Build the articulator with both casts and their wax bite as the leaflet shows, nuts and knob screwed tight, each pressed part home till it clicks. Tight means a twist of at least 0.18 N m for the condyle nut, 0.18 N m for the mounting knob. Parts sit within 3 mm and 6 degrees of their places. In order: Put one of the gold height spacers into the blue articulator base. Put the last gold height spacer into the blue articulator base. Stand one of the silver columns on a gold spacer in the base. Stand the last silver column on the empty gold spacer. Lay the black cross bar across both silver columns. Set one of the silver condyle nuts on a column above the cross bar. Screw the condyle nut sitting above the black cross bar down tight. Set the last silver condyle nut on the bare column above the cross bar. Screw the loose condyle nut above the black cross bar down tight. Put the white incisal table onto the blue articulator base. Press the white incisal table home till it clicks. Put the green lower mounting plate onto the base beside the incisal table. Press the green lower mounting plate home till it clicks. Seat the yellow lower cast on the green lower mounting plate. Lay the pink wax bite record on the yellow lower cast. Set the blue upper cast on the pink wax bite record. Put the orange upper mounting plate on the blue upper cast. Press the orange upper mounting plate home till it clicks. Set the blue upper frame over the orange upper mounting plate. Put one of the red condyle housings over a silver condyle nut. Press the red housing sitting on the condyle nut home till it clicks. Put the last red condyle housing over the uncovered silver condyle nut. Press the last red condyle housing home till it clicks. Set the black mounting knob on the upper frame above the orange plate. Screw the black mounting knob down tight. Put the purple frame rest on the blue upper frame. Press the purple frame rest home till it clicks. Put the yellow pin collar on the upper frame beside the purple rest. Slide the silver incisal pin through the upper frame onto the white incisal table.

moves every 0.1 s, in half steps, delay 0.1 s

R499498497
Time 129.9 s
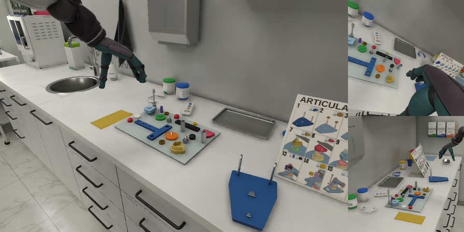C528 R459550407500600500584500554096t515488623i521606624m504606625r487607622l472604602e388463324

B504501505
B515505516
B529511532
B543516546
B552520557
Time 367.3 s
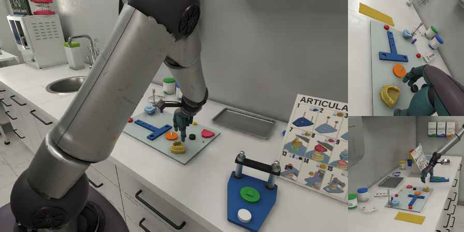C528 R503612428500600499481501598059t515510625i524584625m506584625r490540566l479539560e496500340

hold
hold
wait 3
R501500499
R503500497
hold
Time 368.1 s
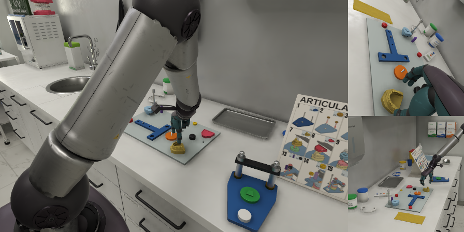C528 R502614429501600500483500599059t515510625i524584625m506584625r490540566l479539560e496500340

hold
hold
hold
R499532499
R497560497
R497568497500500503500
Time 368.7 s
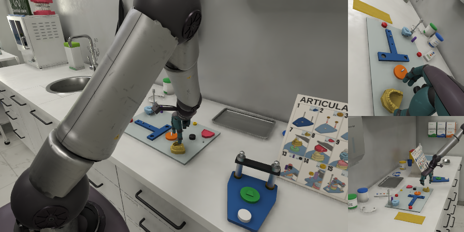C528 R502614429501600500483500599059t515510625i524584625m506584625r490540566l479539560e497501340

R499554499t500508500i500494500m500494500
R499530499t500514500i500488500m500488500
Ri500488500m500488500
Rt500501500i500499500m500499500
Rt500504499i500501500m500499499r500500499l500500499
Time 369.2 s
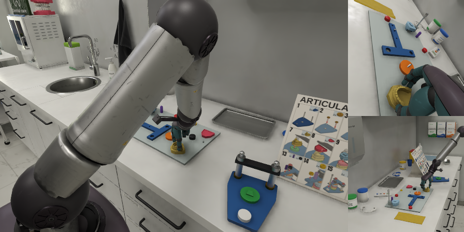C528 R502624429499600500483500599040t515519625i524573625m506576626r490540566l479539560e504507343

Rt501509498i499500499m500497498r500500497l501500497
R500496497t501510498i499497499m500495498
R500466497t500511498i499495499m500492499r500500497
R500430497m500492499r500500497l501500497
R506386492i500496500
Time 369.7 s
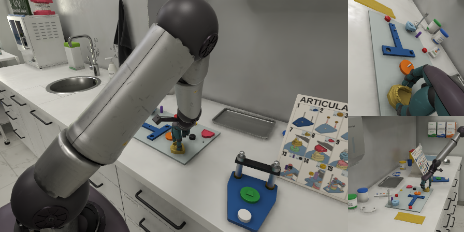C528 R502622429499600500483500599038t516521624i523573625m506577625r490540562l479539557e502505342

R514358482m500492498r500500497e409420455
R530348465500494500500r500500497l500500498
R547352445500484500500
R570370422500470500500
R587390405500456500500r499501499l500501499
